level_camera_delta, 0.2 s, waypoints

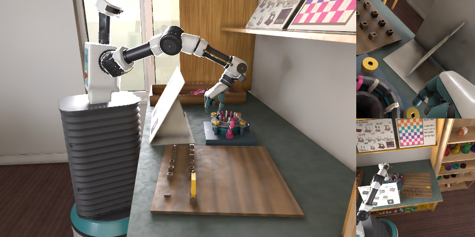R 158 385 1124, 0 100 0, -96 0 -26, 21, tips 15 22 124, 15 72 126, 6 44 72, -10 41 62, -21 39 57. Base. Camera 477, -1 34 94, 100 2 0

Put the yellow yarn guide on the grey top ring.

R500500501500500500499t500500500i500499500m500500502r500499502l500500501 B500500500
